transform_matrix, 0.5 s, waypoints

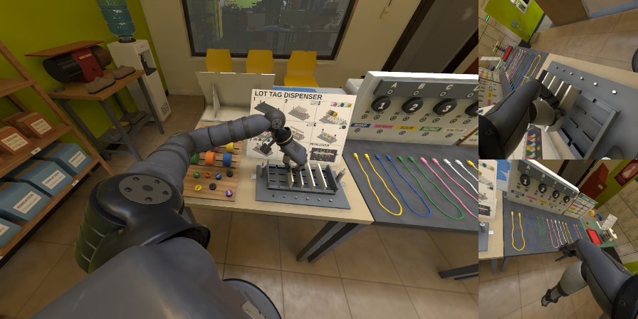R 532 -256 365, 0 0 -100, 100 0 0, 96, tips 15 -12 123, 21 106 124, 4 106 125, -13 107 122, -28 104 102. L 538 215 61, 12 8 -99, -27 96 4, 0, tips 18 -42 124, 16 -57 125, 5 -52 124, -10 -41 59, -20 -37 55. Base. Head 46 45. Camera 107 58 541, 49 50 -71, 72 -70 0
right matrix: 0.001 1.000 -0.001 0.532 1.000 -0.001 0.001 -0.256 0.001 -0.001 -1.000 0.365; gripper: 0.096; thumb: 0.015 -0.012 0.123; index: 0.021 0.106 0.124; middle: 0.004 0.106 0.125; ring: -0.013 0.107 0.122; little: -0.028 0.104 0.102
left matrix: -0.955 -0.270 0.121 0.538 -0.262 0.962 0.079 0.215 -0.138 0.044 -0.990 0.061; gripper: 0.000; thumb: 0.018 -0.042 0.124; index: 0.016 -0.057 0.125; middle: 0.005 -0.052 0.124; ring: -0.010 -0.041 0.059; little: -0.020 -0.037 0.055
base: 0.000 0.000 0.000
head: 0.802 0.794

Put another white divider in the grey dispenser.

left matrix: -0.958 -0.260 0.123 0.538 -0.252 0.965 0.077 0.216 -0.138 0.043 -0.989 0.049; thumb: 0.020 -0.077 0.103; index: 0.020 -0.037 0.117; middle: 0.004 -0.037 0.115; ring: -0.010 -0.040 0.059
head: 0.799 0.794
